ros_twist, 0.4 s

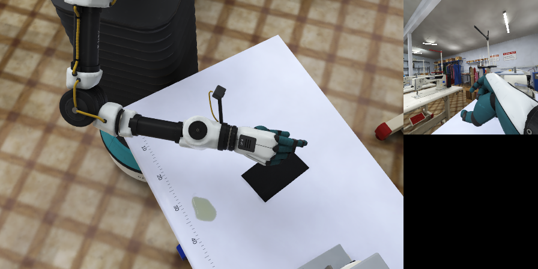R 546 -381 209, 76 46 -46, 65 -46 60, 30, tips 15 15 124, 15 78 125, 6 44 74, -10 40 66, -22 39 60. Camera 492 -876 1193, -14 41 -90, 96 28 -2

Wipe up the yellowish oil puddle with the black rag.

twist: {linear: {x: -0.053, y: -0.029, z: -0.095}, angular: {x: 0.14, y: 0.28, z: -0.49}}
gripper: {position: 0.031}
thumb: {thumb_x: 0.000, thumb_y: 0.000, thumb_z: 0.000}
index: {index_x: 0.000, index_y: 0.000, index_z: 0.000}
middle: {middle_x: 0.000, middle_y: 0.000, middle_z: 0.000}
ring: {ring_x: 0.000, ring_y: 0.000, ring_z: 0.000}
little: {little_x: 0.000, little_y: 0.000, little_z: 0.000}
